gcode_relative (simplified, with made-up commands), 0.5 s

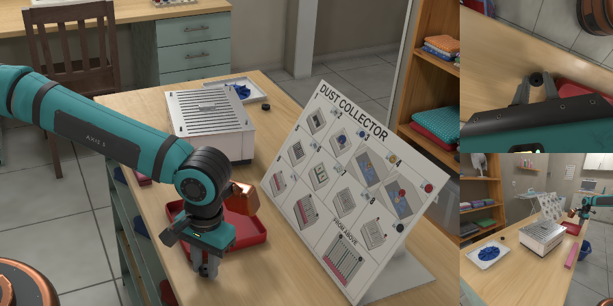R 361 -677 23, 0 0 -100, -21 98 0, 27. Camera -144 -1240 775, 60 59 -54, 70 -71 1

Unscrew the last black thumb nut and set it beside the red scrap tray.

G91 G1 X-0.4 Y0.1 Z-3.9 A0.0 B0.0 C0.0 S0.4
